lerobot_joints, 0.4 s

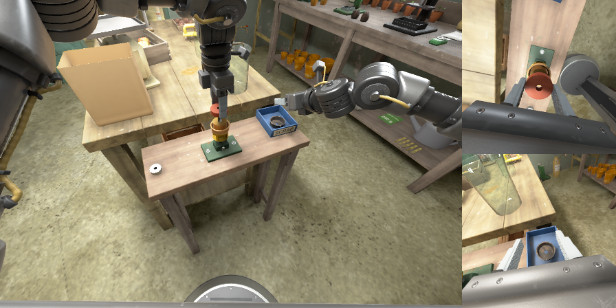R joints 86 43 -82 106 -44 -36 -66, 695 -190 138, 80 29 -52, 34 -94 0, 66. L joints 122 -4 -120 69 -72 42 95, 585 39 179, 0 0 -100, -91 -41 0, 51. Torso joints 608. Camera 128 0 501, 66 1 -76, 1 -100 0
{"right_j1.pos": 85.8, "right_j2.pos": 42.9, "right_j3.pos": -82.4, "right_j4.pos": 105.7, "right_j5.pos": -44.2, "right_j6.pos": -36.5, "right_j7.pos": -65.8, "right_grip.pos": 60, "left_j1.pos": 122.1, "left_j2.pos": -4.1, "left_j3.pos": -120.4, "left_j4.pos": 68.6, "left_j5.pos": -71.8, "left_j6.pos": 41.5, "left_j7.pos": 94.7, "left_grip.pos": 47, "t1.pos": 608.2}

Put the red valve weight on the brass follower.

{"right_j1.pos": 85.7, "right_j2.pos": 43.0, "right_j3.pos": -82.4, "right_j4.pos": 105.7, "right_j5.pos": -44.2, "right_j6.pos": -36.5, "right_j7.pos": -65.9, "right_grip.pos": 60, "left_j1.pos": 119.8, "left_j2.pos": -3.2, "left_j3.pos": -119.6, "left_j4.pos": 70.4, "left_j5.pos": -70.8, "left_j6.pos": 38.4, "left_j7.pos": 96.3, "left_grip.pos": 41, "t1.pos": 608.2}
